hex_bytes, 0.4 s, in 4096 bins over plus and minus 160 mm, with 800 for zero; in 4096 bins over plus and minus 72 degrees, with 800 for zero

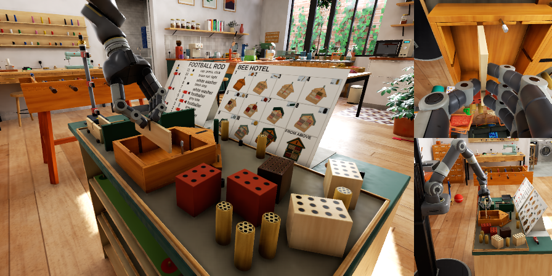R -156 159 551, 38 87 -30, 77 -13 62, 5, tips 0 -15 176, 30 12 178, 0 13 178, -30 12 177. Camera 309, 0 36 93, 100 0 0

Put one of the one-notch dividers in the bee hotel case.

8297EF872807799812FC38007F480A800800800800800800800800800
